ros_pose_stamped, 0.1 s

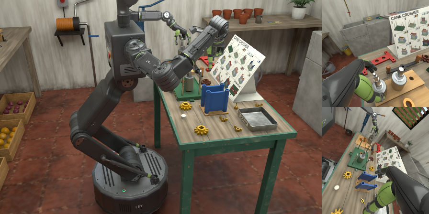R 347 -363 1117, -2 0 -100, 45 89 -1, 96, tips 15 -12 123, 24 105 124, 6 106 125, -10 41 66, -22 39 60. L 501 405 956, -6 -42 -90, -99 13 1, 69, tips 15 -5 125, 24 -89 125, 7 -89 125, -10 -40 66, -21 -39 59. Base. Camera -232 -1501 1615, 25 83 -50, 96 -29 0
right_pose: {position: {x: 0.3473, y: -0.3630, z: 1.1168}, orientation: {x: -0.232, y: -0.973, z: 0.003, w: 0.009}}
right_gripper: {position: 0.0960}
right_thumb: {thumb_x: 0.0151, thumb_y: -0.0123, thumb_z: 0.1230}
right_index: {index_x: 0.0239, index_y: 0.1054, index_z: 0.1244}
right_middle: {middle_x: 0.0059, middle_y: 0.1061, middle_z: 0.1253}
right_ring: {ring_x: -0.0101, ring_y: 0.0406, ring_z: 0.0662}
right_little: {little_x: -0.0215, little_y: 0.0390, little_z: 0.0596}
left_pose: {position: {x: 0.5006, y: 0.4053, z: 0.9563}, orientation: {x: 0.645, y: -0.732, z: 0.141, w: 0.167}}
left_gripper: {position: 0.0689}
left_thumb: {thumb_x: 0.0154, thumb_y: -0.0049, thumb_z: 0.1245}
left_index: {index_x: 0.0239, index_y: -0.0887, index_z: 0.1251}
left_middle: {middle_x: 0.0066, middle_y: -0.0889, middle_z: 0.1248}
left_ring: {ring_x: -0.0097, ring_y: -0.0403, ring_z: 0.0659}
left_little: {little_x: -0.0211, little_y: -0.0387, little_z: 0.0593}
base: {forward: 0.0000, left: 0.0000, turn_left: 0.000}

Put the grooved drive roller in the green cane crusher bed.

right_pose: {position: {x: 0.3472, y: -0.3632, z: 1.1169}, orientation: {x: -0.232, y: -0.973, z: 0.003, w: 0.008}}
right_thumb: {thumb_x: 0.0149, thumb_y: -0.0119, thumb_z: 0.1231}
right_index: {index_x: 0.0231, index_y: 0.1056, index_z: 0.1243}
right_ring: {ring_x: -0.0102, ring_y: 0.0407, ring_z: 0.0661}
right_little: {little_x: -0.0210, little_y: 0.0393, little_z: 0.0592}
left_pose: {position: {x: 0.5012, y: 0.4048, z: 0.9527}, orientation: {x: 0.646, y: -0.732, z: 0.141, w: 0.167}}
left_thumb: {thumb_x: 0.0154, thumb_y: -0.0047, thumb_z: 0.1245}
left_index: {index_x: 0.0238, index_y: -0.0883, index_z: 0.1251}
left_middle: {middle_x: 0.0066, middle_y: -0.0891, middle_z: 0.1248}
left_little: {little_x: -0.0209, little_y: -0.0386, little_z: 0.0593}
base: {forward: 0.0000, left: -0.0001, turn_left: 0.000}
